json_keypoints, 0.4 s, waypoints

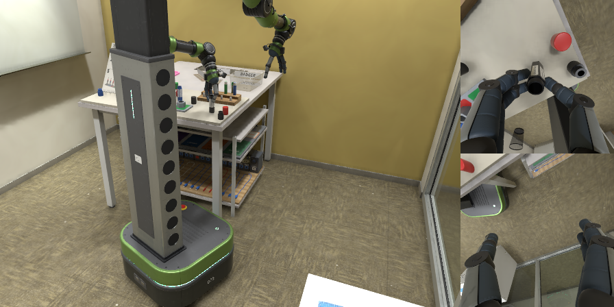R 601 -101 974, 0 0 -100, 100 0 0, 126, tips 0 -75 146, 12 74 147, -12 74 147. L 354 103 846, 0 0 -100, -33 -94 0, 19, tips 0 18 145, 12 -19 146, -12 -17 146. Base. Camera -912 -1176 1437, 66 60 -45, 68 -74 2
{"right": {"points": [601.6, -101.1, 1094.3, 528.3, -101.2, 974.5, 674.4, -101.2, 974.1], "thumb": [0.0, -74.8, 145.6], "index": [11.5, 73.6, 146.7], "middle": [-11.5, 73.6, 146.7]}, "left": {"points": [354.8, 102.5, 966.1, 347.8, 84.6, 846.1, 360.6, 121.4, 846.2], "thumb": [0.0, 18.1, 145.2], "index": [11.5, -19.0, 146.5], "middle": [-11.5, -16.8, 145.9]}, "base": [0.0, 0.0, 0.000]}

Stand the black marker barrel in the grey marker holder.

{"right": {"points": [601.2, -101.0, 1094.2, 528.0, -101.1, 974.3, 674.1, -101.1, 974.1]}, "left": {"points": [354.2, 136.6, 991.4, 353.3, 125.7, 871.4, 355.0, 149.2, 871.5], "thumb": [0.0, 10.1, 142.2], "index": [11.5, -11.1, 144.5], "middle": [-11.5, -11.4, 144.6]}, "base": [-0.2, 0.2, 0.000]}
